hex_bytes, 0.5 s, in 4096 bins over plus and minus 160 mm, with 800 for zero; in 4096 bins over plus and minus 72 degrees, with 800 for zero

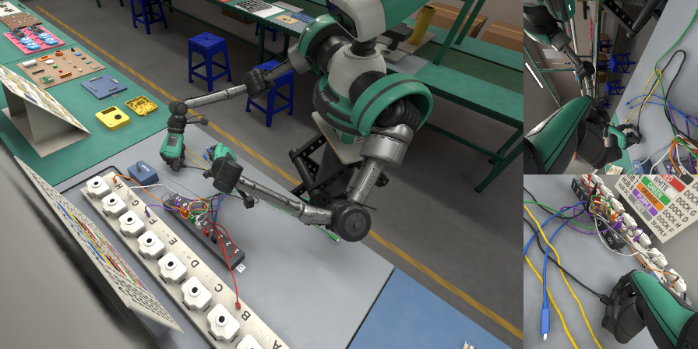R -267 801 741, 0 100 -1, -18 -1 -98, 2, tips 18 34 106, 18 58 107, 7 44 67, -10 40 59, -21 40 54. L -118 632 592, -65 67 36, -47 2 -88, 13, tips 18 -27 107, 17 -67 108, 6 -43 74, -10 -40 66, -22 -39 59. Base. Camera 796, 4 74 67, 100 -6 0

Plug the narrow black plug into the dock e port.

6E380475180280E7FFFFF8188AD79681D76979780180E7CD80180C7F07FC80E7EA800800800800800800DD8800800800800800800800800800800800800800800800800800800
